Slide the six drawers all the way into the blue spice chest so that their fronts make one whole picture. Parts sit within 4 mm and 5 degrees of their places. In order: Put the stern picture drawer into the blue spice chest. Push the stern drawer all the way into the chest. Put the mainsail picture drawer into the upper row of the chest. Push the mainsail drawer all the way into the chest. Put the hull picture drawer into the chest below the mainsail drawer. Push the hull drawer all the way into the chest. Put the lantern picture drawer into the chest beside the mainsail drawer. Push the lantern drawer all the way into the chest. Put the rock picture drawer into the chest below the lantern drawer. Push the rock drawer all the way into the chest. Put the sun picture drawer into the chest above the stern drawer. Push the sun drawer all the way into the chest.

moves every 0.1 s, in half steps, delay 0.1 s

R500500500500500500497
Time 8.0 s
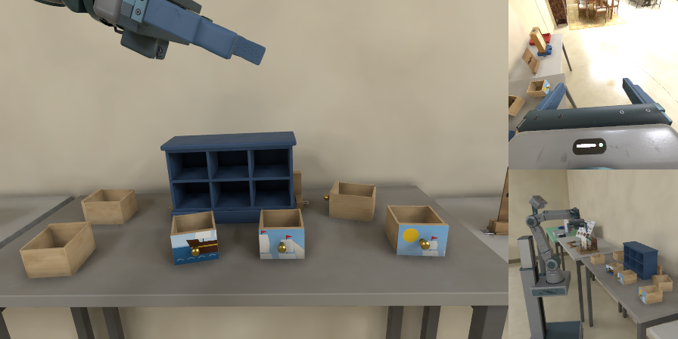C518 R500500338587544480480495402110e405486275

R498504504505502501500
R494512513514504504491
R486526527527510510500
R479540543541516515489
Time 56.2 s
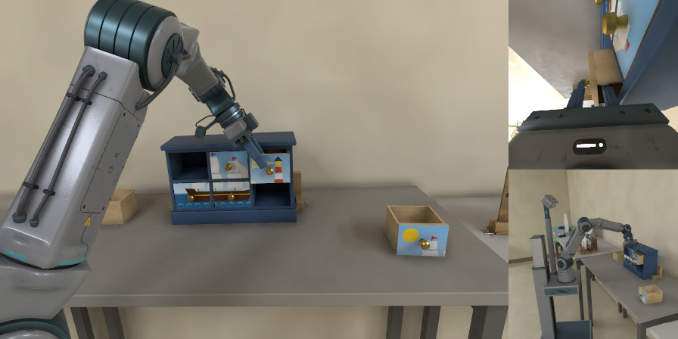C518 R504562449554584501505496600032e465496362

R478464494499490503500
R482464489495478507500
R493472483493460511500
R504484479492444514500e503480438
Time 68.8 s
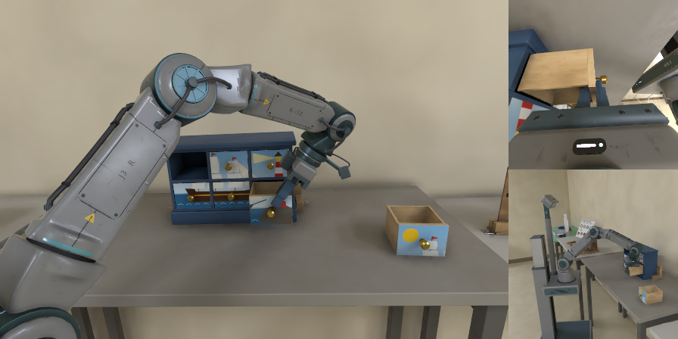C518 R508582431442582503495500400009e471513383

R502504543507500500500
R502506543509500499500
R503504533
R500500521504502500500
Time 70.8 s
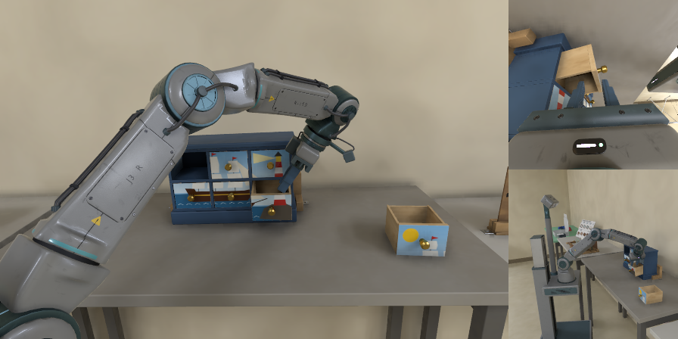C518 R513575442448584514479504402032e474516384

R483496475489568485500
R479502475493576488500
R479502475498578492500
R481508479502576496500e431448453
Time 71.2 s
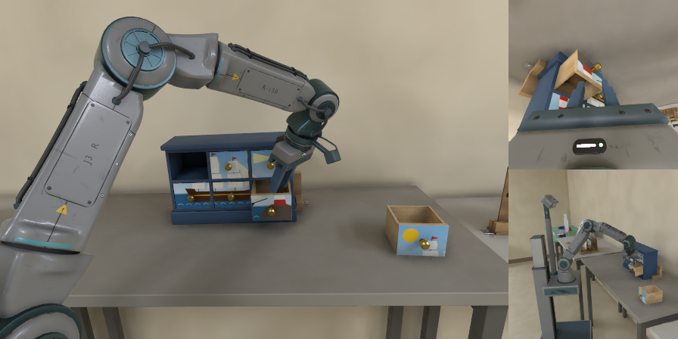C518 R510574437468589532433502426032e458500375

R485520483504576500500
R489536493509574504500
R492544498513572506500
R495542507515562505500
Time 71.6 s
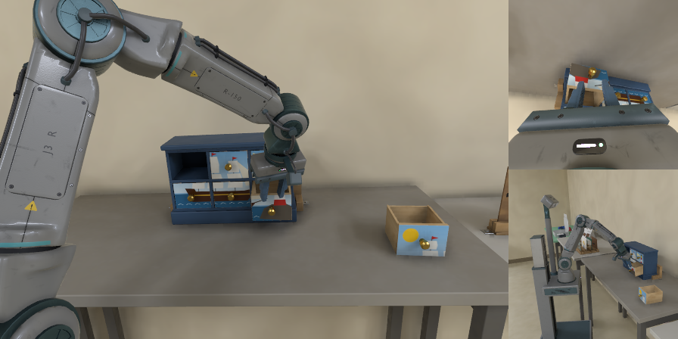C518 R507580434490587549404504473032e446491366

R498532520513548506500
R501516537509530504500
R503502549505514501500
R503492556503506501500
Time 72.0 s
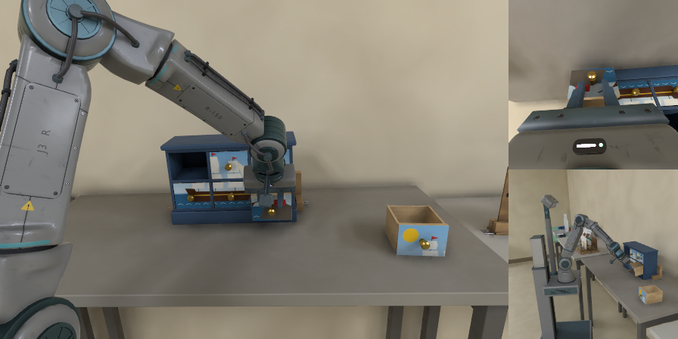C518 R506585440503582557400501504032e443490364

R503488561
R503486556e494518538
R501488550
R502494538
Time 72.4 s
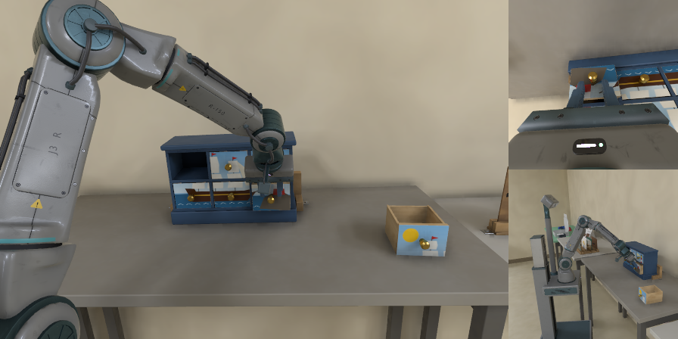C518 R507583452504582558400500506032e442493371

R503496529
R501496518
R500500512
R500500504
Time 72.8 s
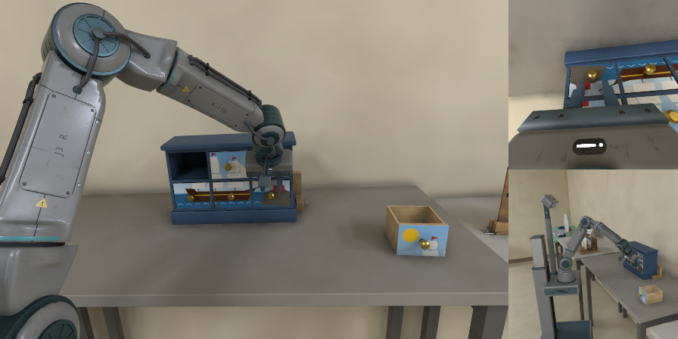C518 R507582457504582558400500506032e442495375

hold
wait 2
R500496493
R500490479500500500500
R502480455500502500500
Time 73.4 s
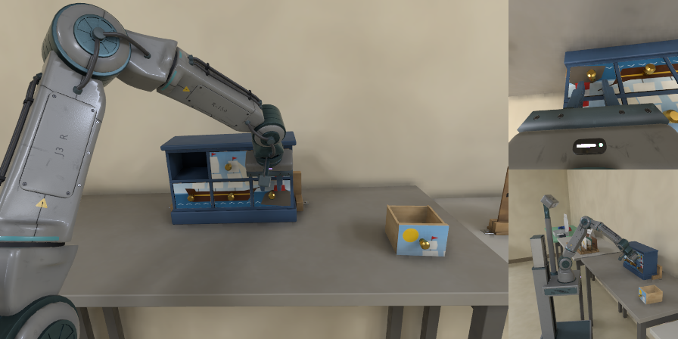C518 R507581457504582558400500505032e442495375

R506472439498506501500
R525470432498518504500
R550472434494534506504
R579474440492552507500
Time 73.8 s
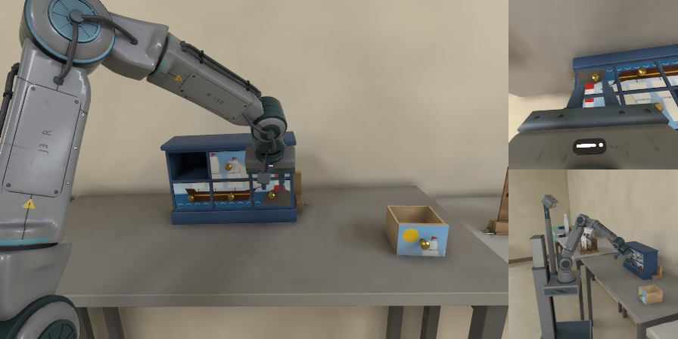C518 R509576445506582557401500512032e441490366

R599476447490568503506e487512526
R611482452488576495500e480526553
R610488454487578489500e477540576
R611498452490578487500e486558594
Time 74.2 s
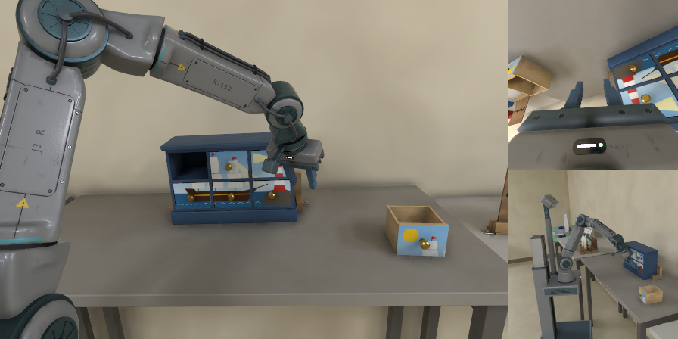C518 R529571433528586543417500555038e438492370

R611512452493580488500e500576607
R612526451499582491500e522592605
R612536451505580493500
R604540453509574492500
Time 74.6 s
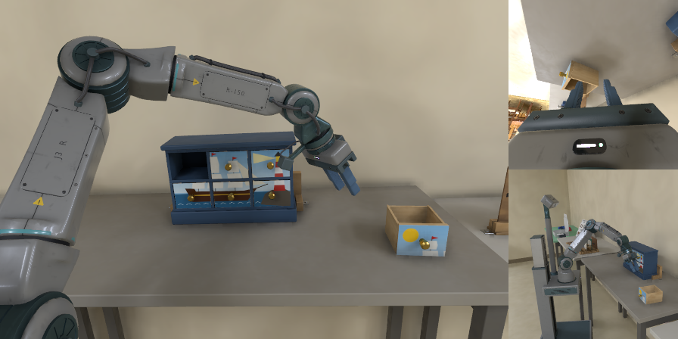C518 R553573423552584515462507592038e439507391

R590536459511566491500
R565526469509548492500
R542516480507530496500
R520508491503514498500
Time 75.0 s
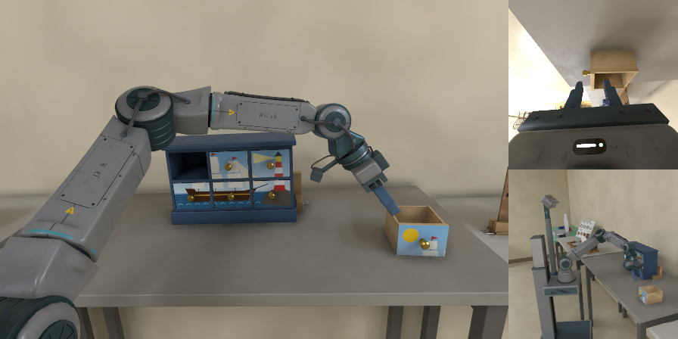C518 R572581414558581494508502600038e451526403

hold
hold
R498498501500500500500
R500500500
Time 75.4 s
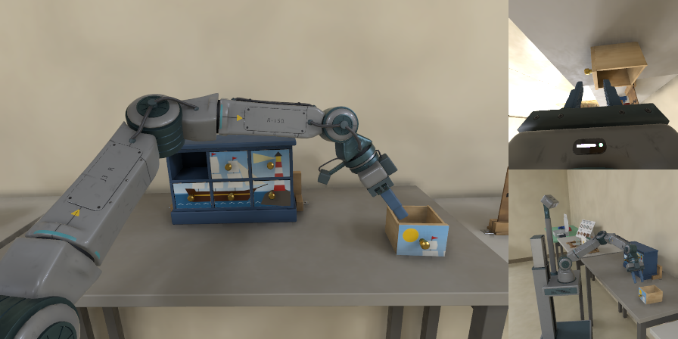C518 R574582413558581492514500599038e454528404

hold
R507508500
R514518501500498500500
R526532501500496500500
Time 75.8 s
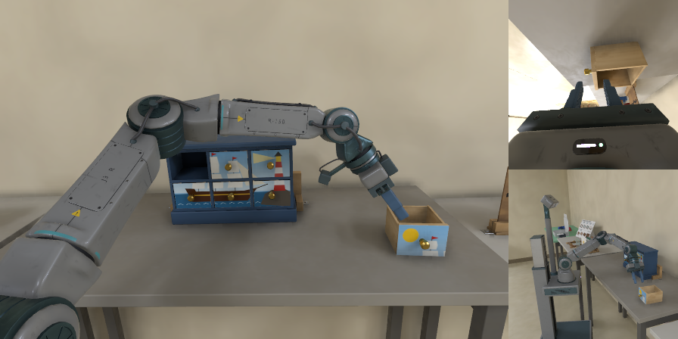C518 R575583413558581492514500599038e454529404

R532542500500496500500e533526504
R534546499
R530544496
R521530497
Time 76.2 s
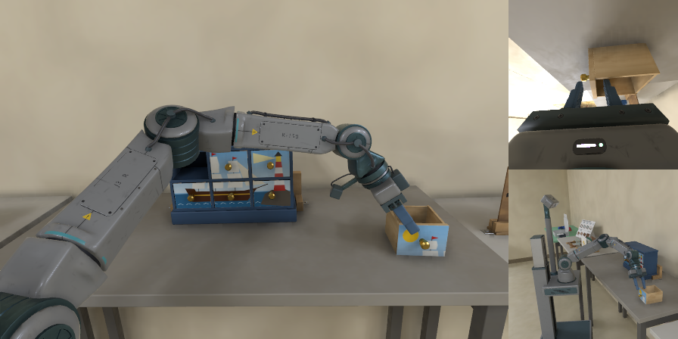C518 R582592413558581493512500599038e461534405

R512516497500500500462
R505506501
hold
hold
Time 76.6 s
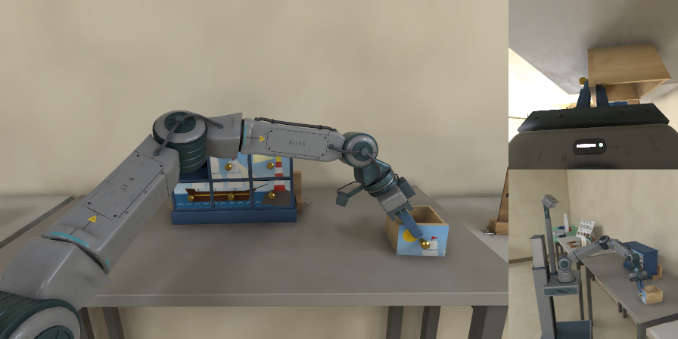C518 R585595413558581493512500599009e464536405

hold
R497494499
R493486500
R476474498
R452466498502498499500
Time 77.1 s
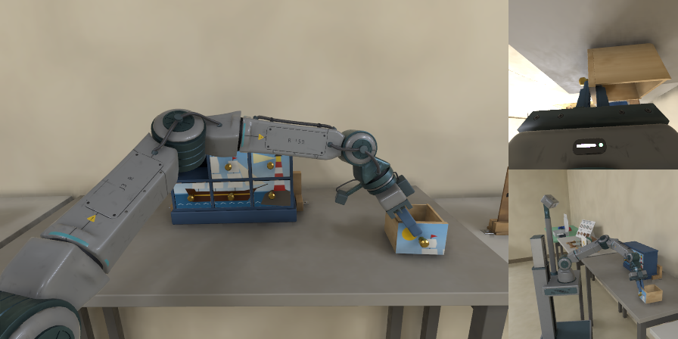C518 R583593413558581492512500599009e464536405

R422464497
R399466497e400456503
R384470496e387460501
R380474496500498500500e382460492
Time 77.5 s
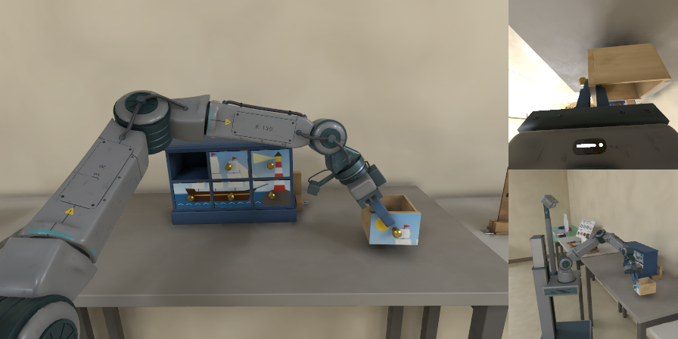C518 R566586412559581494511499599009e448526405

R379474494
R376474494
R376474494498500501500
R377474495e381488470
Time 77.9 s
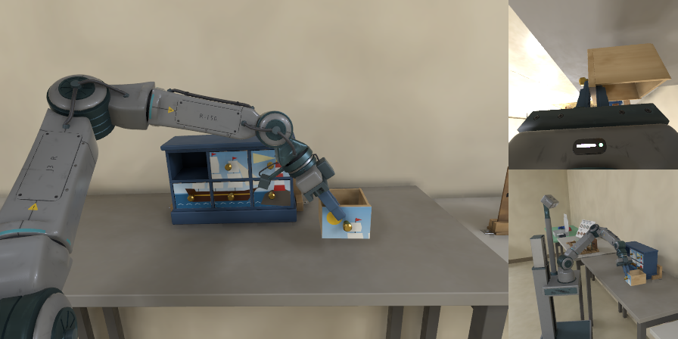C518 R539581411559581495510499600009e423518401

R380474501500498500500e380500468
R378474506
R379474515
R380474521
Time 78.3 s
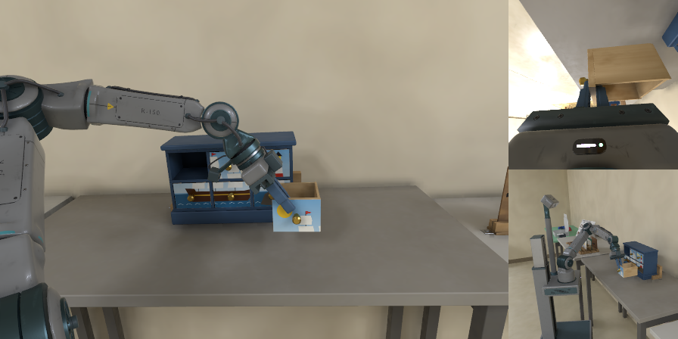C518 R516576411559581496509499600009e397517394

R382474527498498501500
R381474530e406538458
R382474532500498500500
R381472535
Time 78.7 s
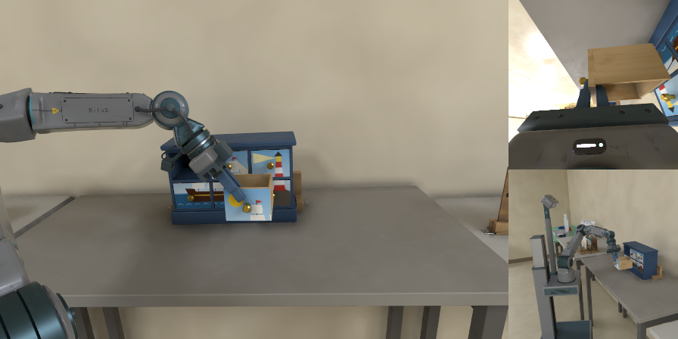C518 R488570417558581496507500600009e376523385

R382472532
R382474532499498498500
R390476530e446536460
R404478526e459530469
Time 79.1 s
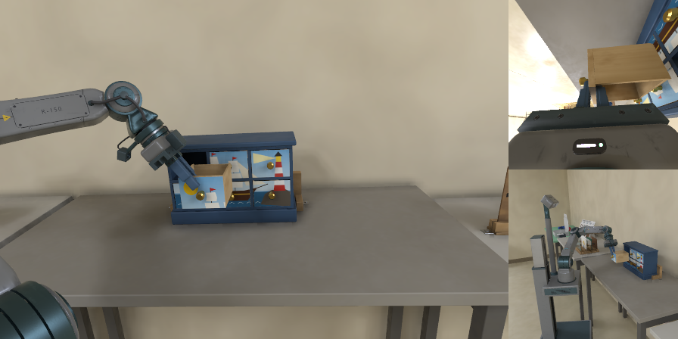C518 R462565424559581496506500600009e360530375

R433484520e475518477
R459490513e487510486
R479494508e493508495
R489496504
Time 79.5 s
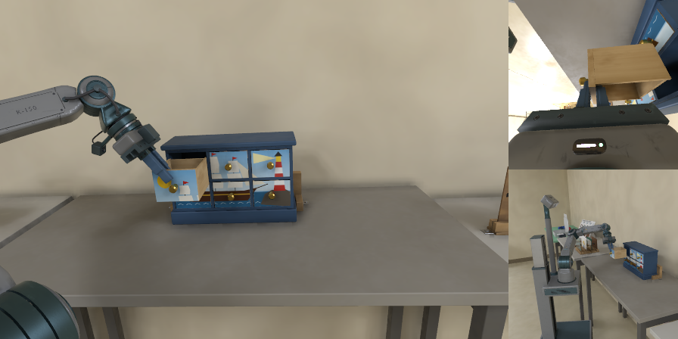C518 R450562427559580496506500600009e354534369

hold
hold
hold
R500498507503498501500
R499498514
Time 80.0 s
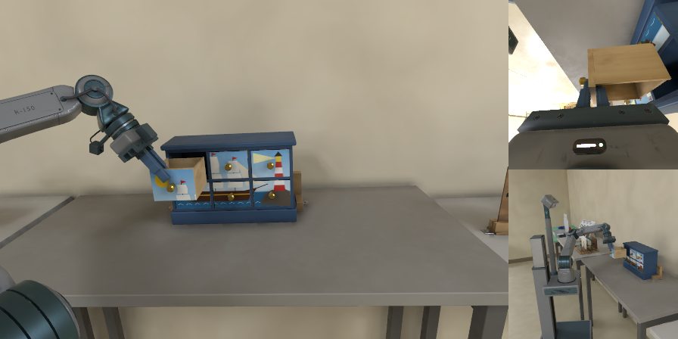C518 R449562427559581497506500600009e354535369

R498498524501498502500
R498498532
R499496533500498500500
R501498530
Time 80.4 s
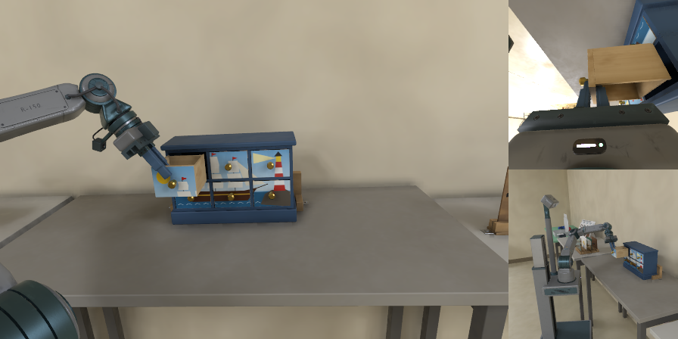C518 R448561433558581498505499600009e355534372

R501498522
R500498516
R499500510
R499500503
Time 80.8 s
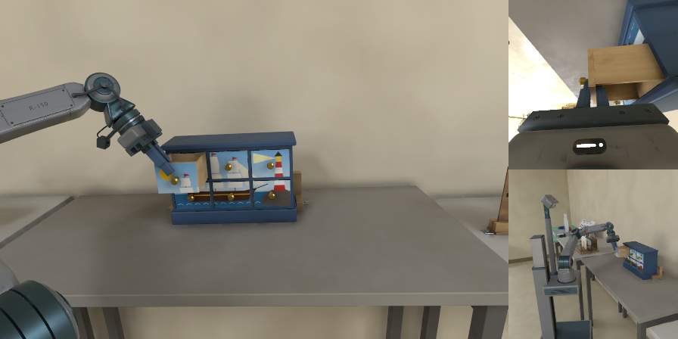C518 R448561437559581498505500600009e357534375

hold
hold
R500498507
R501500518503498501500
R500502532504498500500
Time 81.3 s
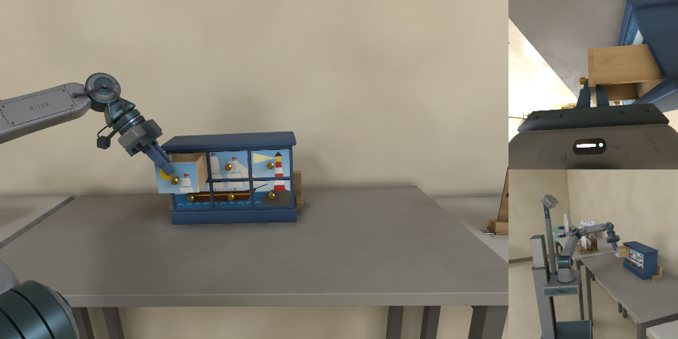C518 R448561438559581498504500600009e358534375

R501502541504500500500
R500502548504500500500
R499500547504498500500e516510528
R500500535504498500500
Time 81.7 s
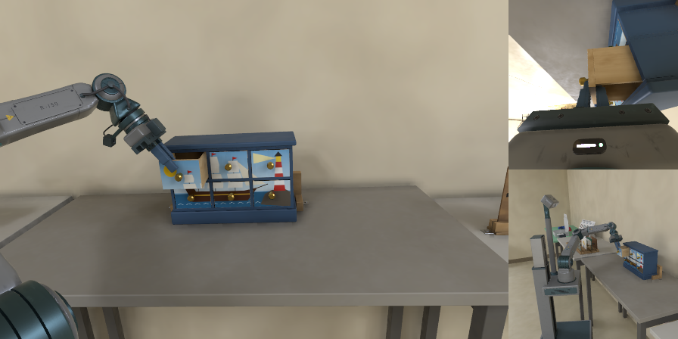C518 R449562445559581500505497600009e361535380

R498500524
R498500513
hold
hold
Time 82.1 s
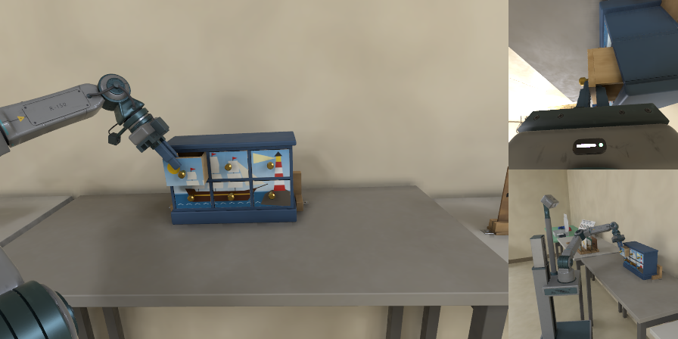C518 R449562452559581501504495600009e363537384

hold
R497498499500500500523
hold
hold
